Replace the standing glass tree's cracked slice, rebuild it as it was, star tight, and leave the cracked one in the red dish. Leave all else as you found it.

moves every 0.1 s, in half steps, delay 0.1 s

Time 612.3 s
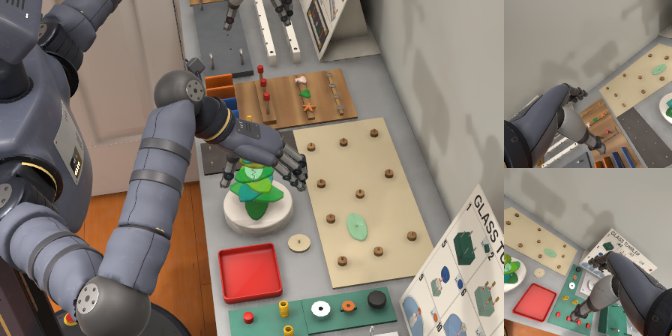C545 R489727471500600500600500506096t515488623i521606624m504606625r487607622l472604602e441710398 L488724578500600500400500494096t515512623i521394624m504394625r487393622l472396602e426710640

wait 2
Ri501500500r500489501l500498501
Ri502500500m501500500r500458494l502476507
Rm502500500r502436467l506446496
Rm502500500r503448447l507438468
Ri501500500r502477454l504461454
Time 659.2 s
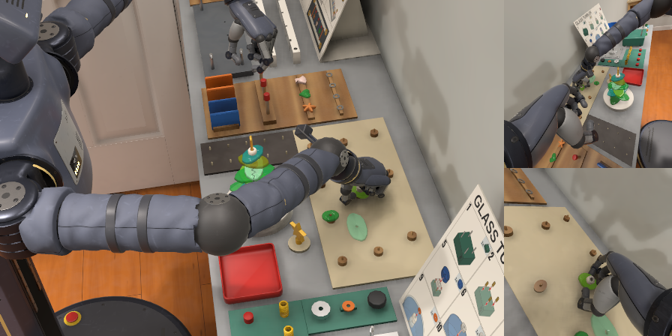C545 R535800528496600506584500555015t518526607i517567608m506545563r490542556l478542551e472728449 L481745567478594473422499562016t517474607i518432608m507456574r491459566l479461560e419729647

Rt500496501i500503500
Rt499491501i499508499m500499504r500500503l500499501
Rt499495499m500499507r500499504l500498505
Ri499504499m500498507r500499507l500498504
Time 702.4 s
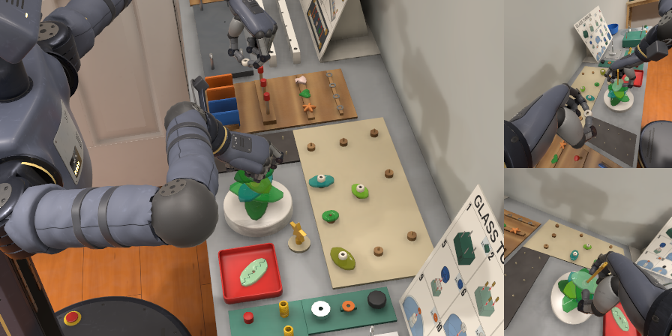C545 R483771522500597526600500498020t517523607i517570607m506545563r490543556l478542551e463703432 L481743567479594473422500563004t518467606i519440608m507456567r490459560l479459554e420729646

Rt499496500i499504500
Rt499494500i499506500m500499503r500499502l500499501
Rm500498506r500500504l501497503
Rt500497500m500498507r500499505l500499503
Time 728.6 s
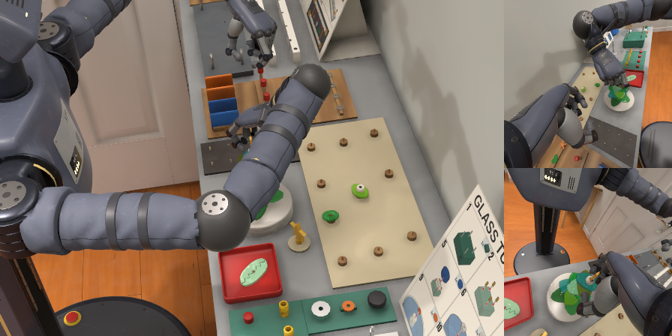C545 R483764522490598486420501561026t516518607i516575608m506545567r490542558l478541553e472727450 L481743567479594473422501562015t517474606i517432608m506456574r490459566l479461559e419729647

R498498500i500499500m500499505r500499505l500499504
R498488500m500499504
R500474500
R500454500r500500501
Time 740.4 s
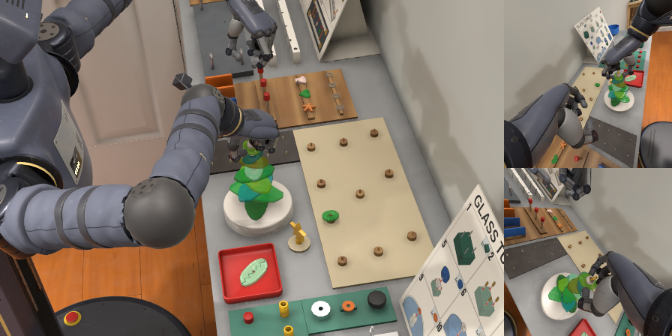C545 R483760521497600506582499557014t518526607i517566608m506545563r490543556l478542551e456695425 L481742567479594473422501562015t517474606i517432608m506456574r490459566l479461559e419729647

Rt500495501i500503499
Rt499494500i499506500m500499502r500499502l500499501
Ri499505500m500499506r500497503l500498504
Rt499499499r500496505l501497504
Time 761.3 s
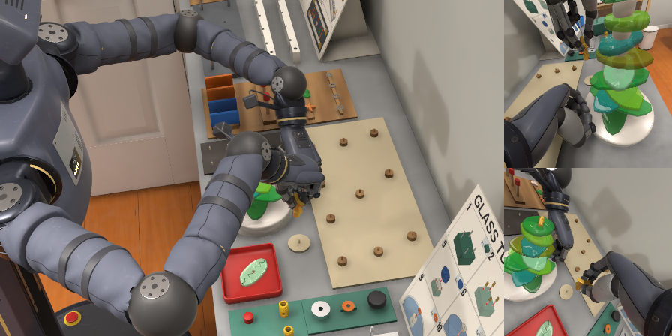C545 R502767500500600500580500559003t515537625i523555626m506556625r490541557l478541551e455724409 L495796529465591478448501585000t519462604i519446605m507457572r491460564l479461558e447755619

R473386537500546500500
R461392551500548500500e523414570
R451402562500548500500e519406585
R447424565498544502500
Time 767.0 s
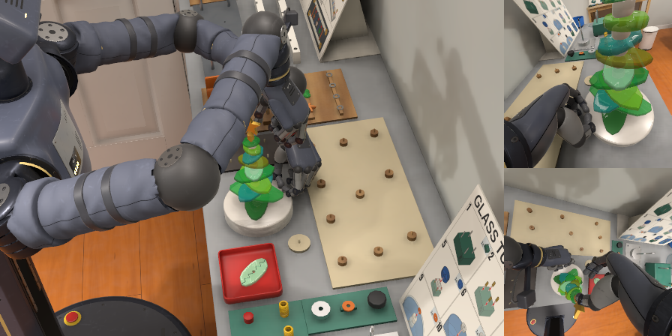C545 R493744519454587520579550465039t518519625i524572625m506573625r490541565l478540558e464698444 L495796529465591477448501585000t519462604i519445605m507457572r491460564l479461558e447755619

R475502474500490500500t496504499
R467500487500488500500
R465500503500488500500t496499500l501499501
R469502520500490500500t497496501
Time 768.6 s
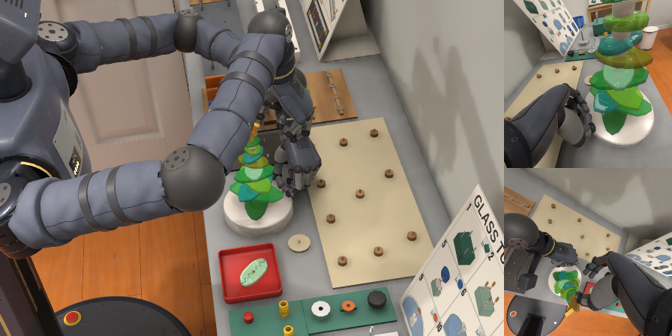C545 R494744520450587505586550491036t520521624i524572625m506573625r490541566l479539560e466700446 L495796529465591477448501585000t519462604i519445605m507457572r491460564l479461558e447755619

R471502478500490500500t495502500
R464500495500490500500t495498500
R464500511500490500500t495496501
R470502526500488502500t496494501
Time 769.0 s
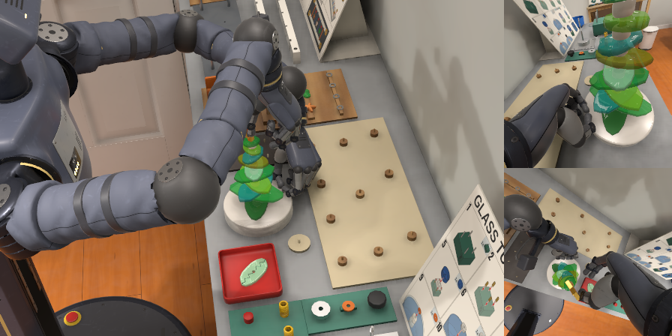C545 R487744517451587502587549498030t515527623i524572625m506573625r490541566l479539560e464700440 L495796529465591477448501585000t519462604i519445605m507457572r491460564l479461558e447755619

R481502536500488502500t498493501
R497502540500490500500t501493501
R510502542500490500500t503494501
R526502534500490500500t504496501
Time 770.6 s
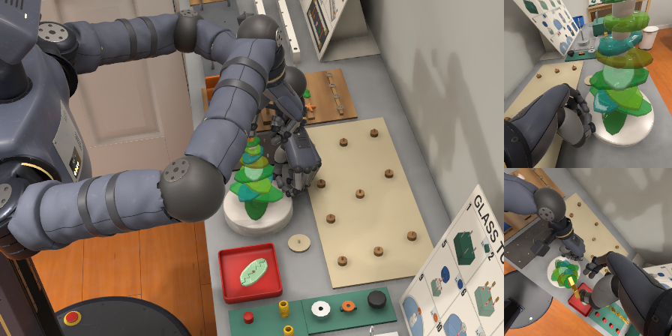C545 R488744518452587487584549523031t514527623i524572625m506573625r490541566l479539560e466702442 L495796529465591477448501585000t519462604i519445605m507457572r491460564l479461558e447755619

Rt500493501
R500502502500498500500t501494501
R486502510500494500500t502494501
R473502519500490500500
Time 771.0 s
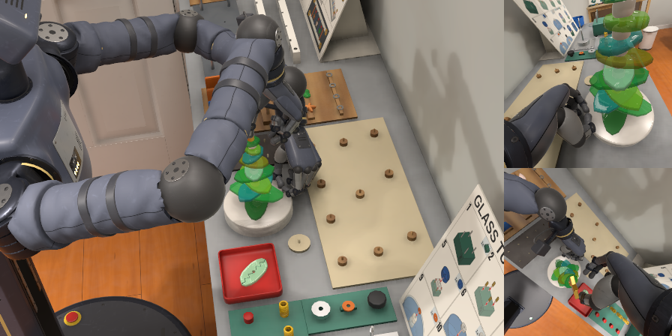C545 R488745518452587486584549524035t513522624i524572625m506573625r490541566l479539560e466702442 L495796529465591477448501585000t519462604i519445605m507457572r491460564l479461558e447755619

R474500529500490502500
R485500538500490502500t503497500e504492531
R502502543500490500500e505494537
R517502539500490500500t504500500e505500539
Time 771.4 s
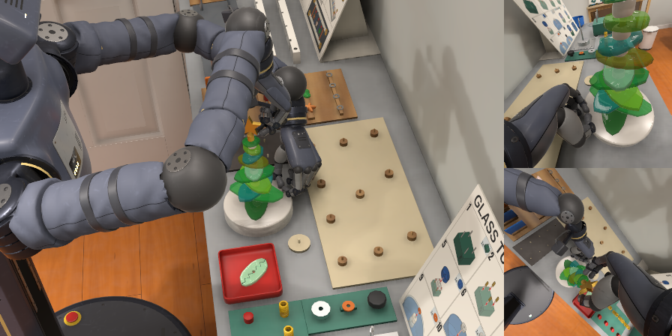C545 R483744525453587482581550531040t513518625i524572625m506573625r490541566l479539560e466701447 L495796529465591478448501585000t519462604i519445605m507457572r491460564l479461558e447755619

R528502528500490500500t504502500
R536502517500490500500t504504500
R540502501500490500500t502505500
R538502487500490500500t501507500
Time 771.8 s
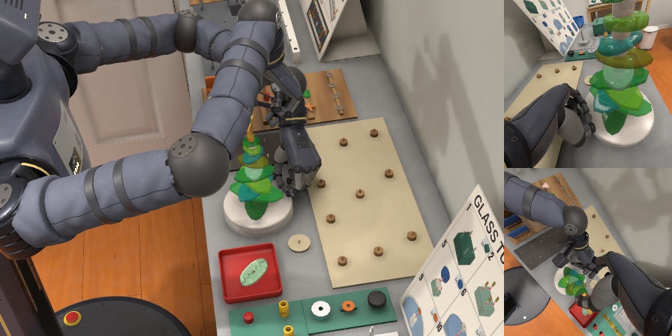C545 R488744530455587479579550536042t517515625i524572625m506573625r490541566l479539560e467702454 L495796529465591477447501585000t519462604i519445605m507457572r491460564l479461558e447755619

R528502474500490500500t499507499
R515502466500490500500t497507499
R499502464500490500500t495504499
R485502466500490500500t494501500
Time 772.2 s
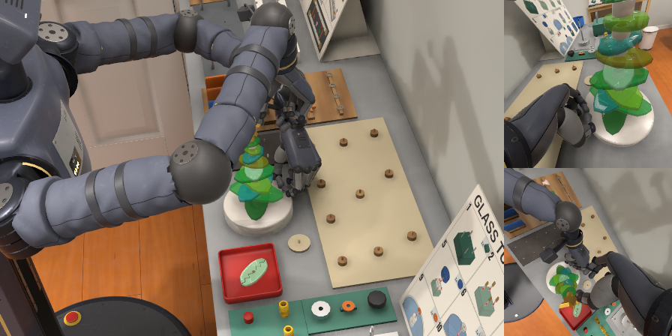C545 R493744524457587475575550543033t520525624i524572625m506573625r490541566l479539560e468703452 L495796529465591477448501585000t519462604i519445605m507457572r491460564l479461558e447755619

R471502476500490500500t495498500
R463502491500488500500t495496501e495494479
R463502507500488500500t498494501e497492494
R467502522500490502500t500493501e499494508
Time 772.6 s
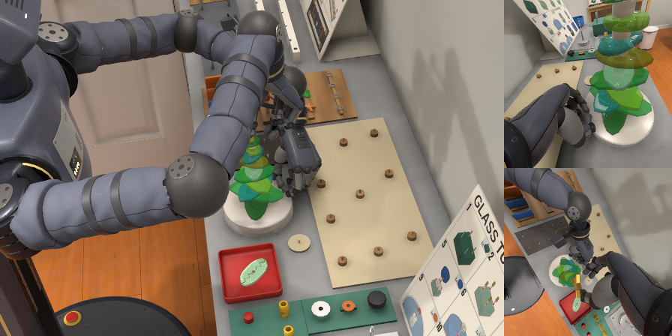C545 R488745520459587472572550548030t513527623i524572625m506573625r490541566l479539560e467703446 L495796529465591477448501585000t519462604i519445605m507457572r491460564l479461558e447755619

R477502533500490502500t502494501
R491500539500490500500t503495501
R504500531500492500500t504497501
R509502519t504500500
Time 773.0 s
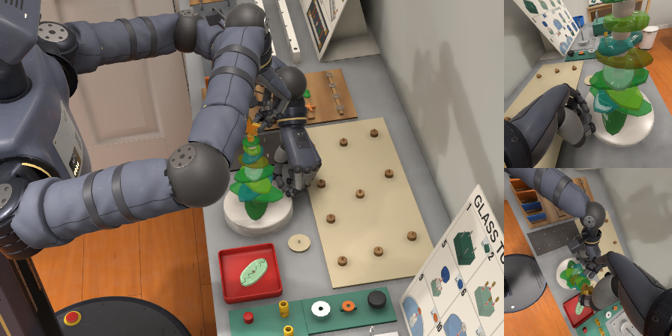C545 R482745527461587469568550554040t512518625i524572625m506573625r490541566l479539560e467702450 L495796529465591477448501585000t519462604i519445605m507457572r491460564l479461558e447755619

Rt504502500
R504500501502500498500t504504499
R502498486507500491500t503505499
R499496476512500486500t503506499
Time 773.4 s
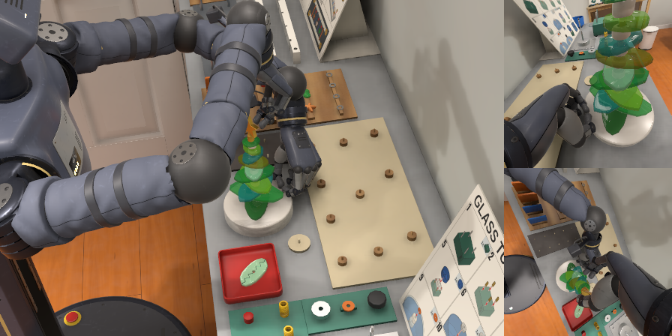C545 R483745528463588469568548556040t515517625i524572625m506573625r490541566l479539560e468703452 L495796529465591477448501585000t519462604i519445605m507457572r491460564l479461558e447755619

R501496480510500489500t501504500
Rt499501500
hold
R502502502t498499500
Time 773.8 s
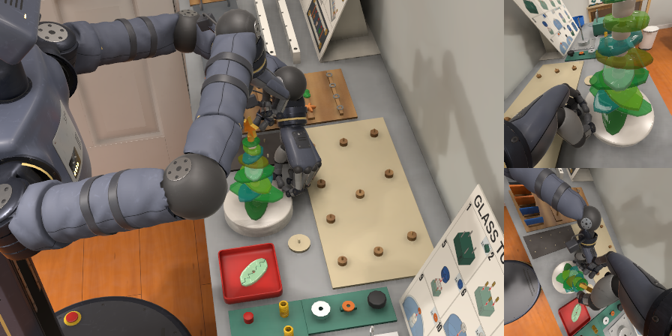C545 R483744525469591474571540558035t517522624i524572625m506573625r490541566l479539560e466703445 L495796529465591477447501585000t519462604i519445605m507457572r491460564l479461558e447755619

R502502500502500498500t499503500i500496500m500496500
R501498496507500491500t499504500i500495500m500495500
R499494492514500484500m500495500
R500490488519500476500t500504500i500495500m500495500
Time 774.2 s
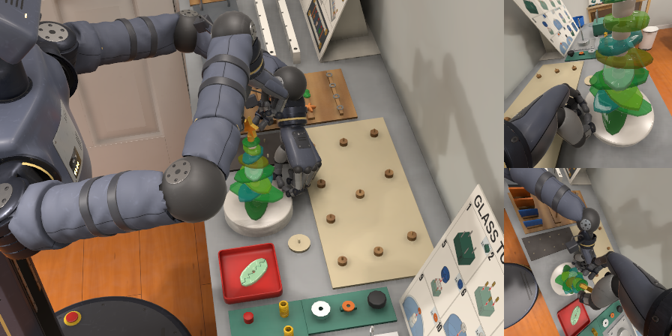C545 R483744525472593476572537559031t515524624i524570625m506570625r490541566l479539560e466703443 L495796529465591477448501585000t519462604i519445605m507457572r491460564l479461558e447755619

R500490488522500473500t500503500i500495500m500495500
R500492488524500473500t500503500i500495500m500495500
R499492490522500475500t500504500i500495500m500495500
R499496492515500482500t500504500i500495500m500495500
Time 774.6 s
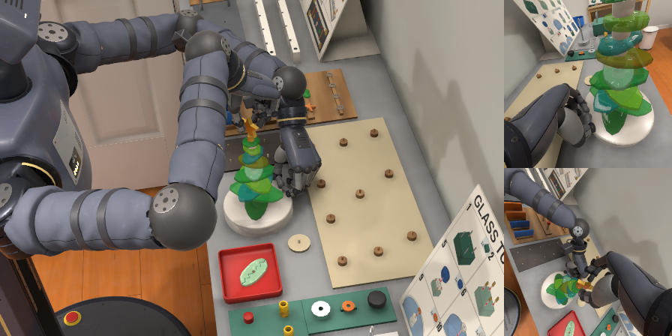C545 R483742523493600494577509563020t515528624i524563625m506563625r490541566l479539560e463704431 L495796529465591477448501585000t519462604i519445605m507457572r491460564l479461558e447755619

R501498496509500491500t500504500i500495500m500495500e489498476
R502500500505500497500t500504500i500495500m500495500
Rt500504500i500495500m500495500
Rt500504500i500495500m500494500
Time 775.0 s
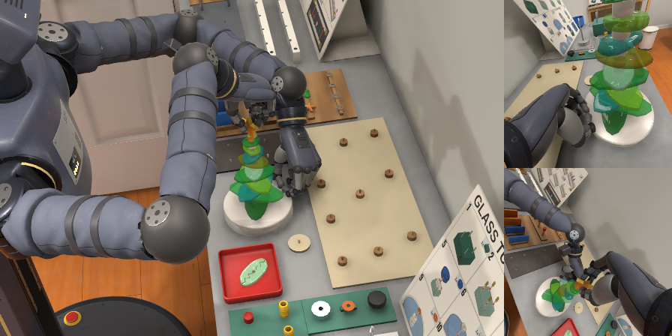C545 R483741522500600500577499564010t515533624i524557625m506557626r490541566l479539560e461704426 L495796529465591477447501585000t519462604i519445605m507457572r491460564l479461558e447755619

R502502498500504500500t500504500i500495500m500500499
R502502498500526500500t500502500i500499500
R502502498500554502500t501515495i498492497m499490495r500500498l500500499
R502502500498584502500t503529487i496485493m499481491r500500497l500500497
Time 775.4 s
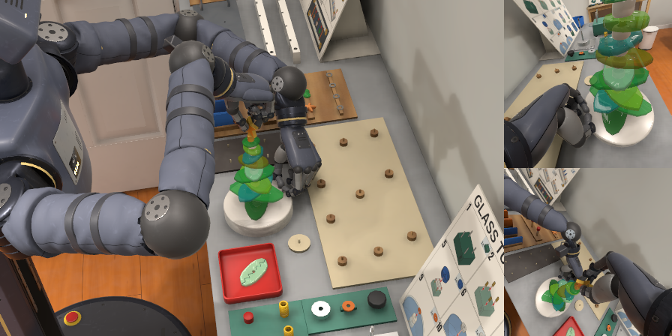C545 R483741522501600501582499557006t515535625i524555626m506558626r490541566l479539560e461703427 L495796529465591477448501585000t519462604i519445605m507457572r491460564l479461558e447755619

R504502501498604500500t506539478i495480489m498475486l501500497
R504502501500598500500r500500497e500450585
R504500501500582500500r500500497l501501497
R504500501498566500500t509539478i496483492m499476486e489458567
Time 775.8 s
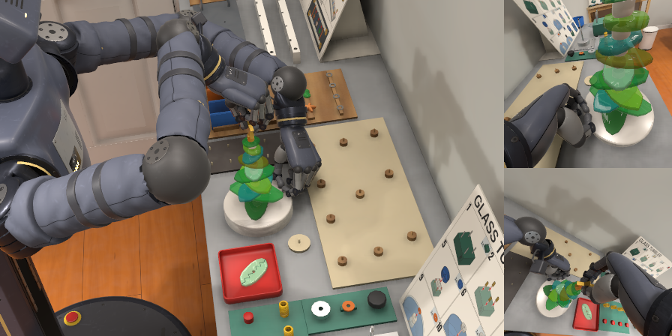C545 R483741522500600500600500492002t512537624i523551624m505557626r490540563l479539557e462693442 L495796529465591477448501585000t519462604i519445605m507457572r491460564l479461558e447755619

R506500501498558500500i497485492m498474485r500500497e482456558
R506502501500558500500t512539478i497487494r500500497l500500498e476456557
R508502501500558500500t514540477i497489494m497473484l500500498e476460555
R506502501500538502500t516540477i498490495m497472483r500501497l500500498e485476536
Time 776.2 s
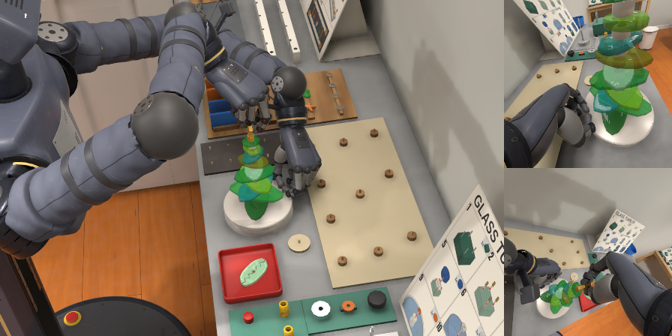C545 R484741522501600500585499448001t507537623i522547623m507559627r490540560l479540554e458684456 L495796529465591477448501585000t519462604i519445605m507457572r491460564l479461558e447755619

R504502501502514502500
R502500498502504500500t520540477l500501499
hold
Rt521541476m496471482r499501499l500501499
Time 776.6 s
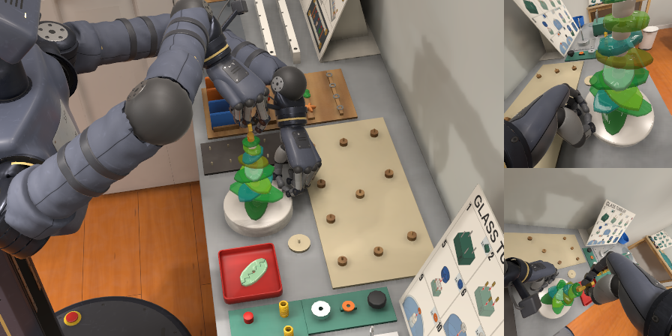C545 R484741522501600500575499434001t505537623i519546623m508558627r491541557l479540552e456680460 L495796529465591477448501585000t519462604i519445605m507457572r491460564l479461558e447754619

R504500501500502502500
R504502501500512502500
R504502501500524500500t522541476i501492496r500501499l500501500e491490521
R504500501500526500500e482480526
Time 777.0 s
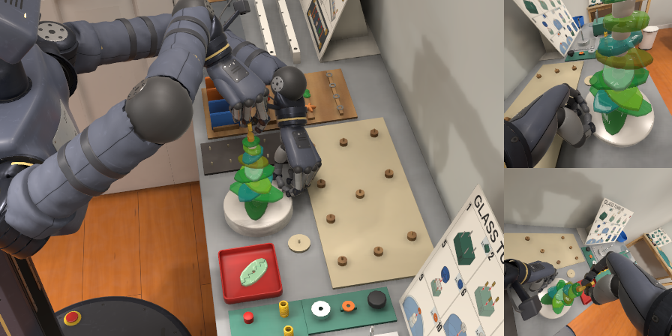C545 R484741522500600500571499430001t506537623i519546623m508558627r490542556l478541551e456681461 L495796529465591477448501585000t519462604i519445605m507457572r491460564l479461558e447754619

R504500503502522502500t523541475m496470481
R506502501502516502500t523541475i498495498m496469480
R506502501500512500500
R506502501500508500500
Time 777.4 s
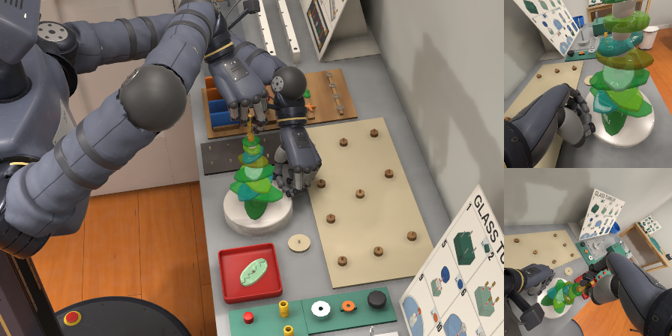C545 R484741522500600500562500422000t506537623i522544622m508559627r490543556l478542551e454678465 L495796529465591477448501585000t519462604i519445605m507457572r491460564l479461558e447755619

Rm496470481
hold
Rm496469480
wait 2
R502502500500472502500t514523492i500498499m497483492 Lt499504503i499495503m500500501l500500501
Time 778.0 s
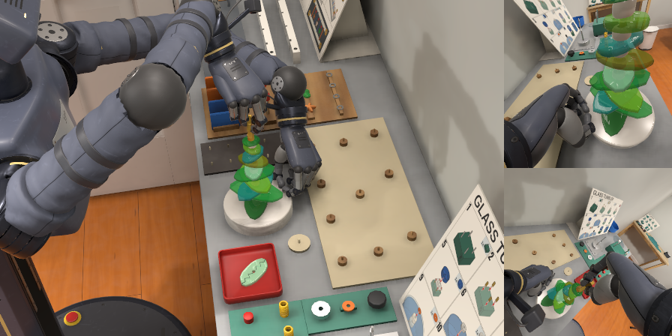C545 R484741523501600500560499420000t506537623i521545622m508559627r490543556l478542551e454678466 L496796529465591477447501585000t518461603i519445605m507457572r491460564l479461558e447755619

R500502502500440502500t501500500i500500501m500499500e496494453 Lt499508503i498489503r500500501
R500502500502420502500t500498500i500501500m501501500 Lt498516504i497483503m500500502r500500502
R496502497500412502500t499498499i500501499m501503500 L498516500t498517504i497481503l500500501
R496502497500424500500t499497499i500501498m501505500 L500508502t498518504i497481503
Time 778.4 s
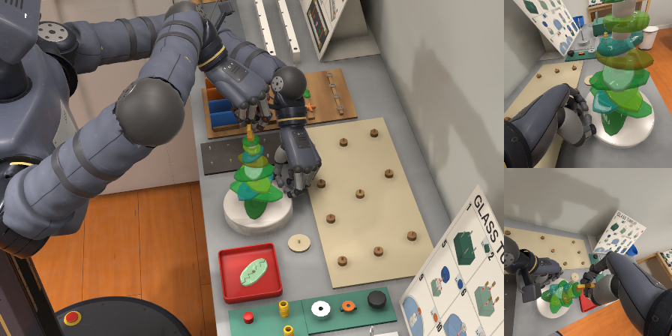C545 R484741523500600500586500449004t506535623i522548624m507558627r490543556l478542551e454678457 L495796529465591477448501585000t518464603i519441605m507457573r491460565l478461559e447755619

R496500497500446500500t502494500i500508499m500507499r500499502l500499501e500512443 L501498504t498517504i498485502
R498492500500470500500t506485501i501521501m499513499r500497503l500500503 L509484511t497516503i498489502
R498478502t507486501i501522500m499512499r500498506l500499503 L518468517t497512501i500497501
R498462502t506491501i501518501r500499504l501498506 L521450527500498500500t499501499i500504500
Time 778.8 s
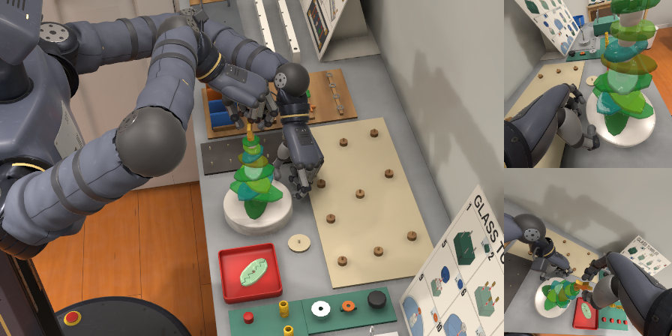C545 R483740523500600500600500490027t509525624i523564624m507569626r490541558l478541553e454681445 L497793531464591478448500585032t516485608i516420608m507457574r491460566l478461560e447754619

R498454498i500507501r500500503 L515438538500494498500t501495499
R500460486500496500500t502500500i500501501r500500502l500500503 L498426556500488498500t502494499i501504500
R500468472500490500500m499500500r500500502l500500502 L480420572502484498500e459454561
R497478447500480500500t501500500r500500502 L465422578503484496500t500498500i500501500
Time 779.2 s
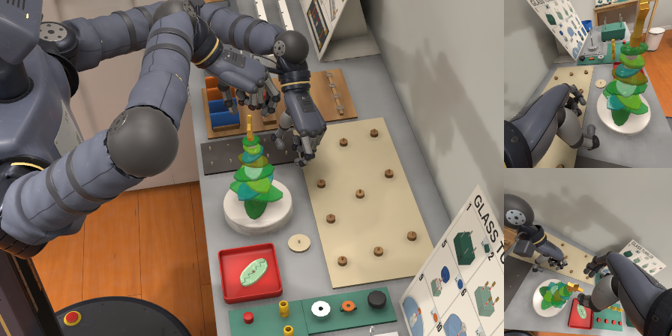C545 R483731521500600500600500492041t514519624i523575625m507575626r490540563l478540558e452678443 L499779541467591476442500582026t517482607i516425608m507457574r491460566l478461560e445748624

R497488421500472500500r500500502e476524398 L455426577503484496500
R500498401500470500500r500500502e466540380 L450426572504484499500
R498500395500468500500r500500502e460552379 L448424570504484501500
R497502403500468502500e456558391 L451424562502484498500
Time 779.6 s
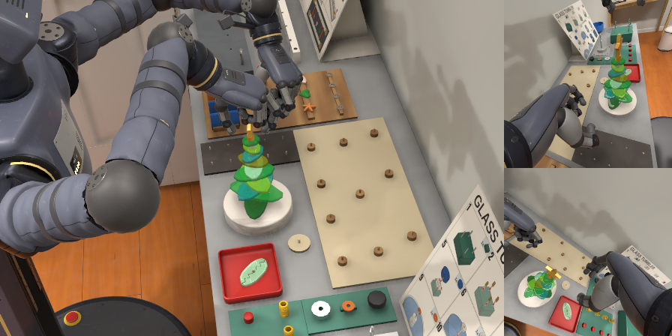C545 R483729503501600500599499513040t515519624i523574625m506575626r490540565l478539559e447683422 L489762558473593475432500573025t516481607i516425608m507457574r491460566l478461560e432739639

R499502419500470502500e458556411 L458426553502484498500
R500502443500472500500e466546437 L471438536504486501500
R501502464500476500500 L485454518504488501500
R501502480500484500500 L495474505502492500500
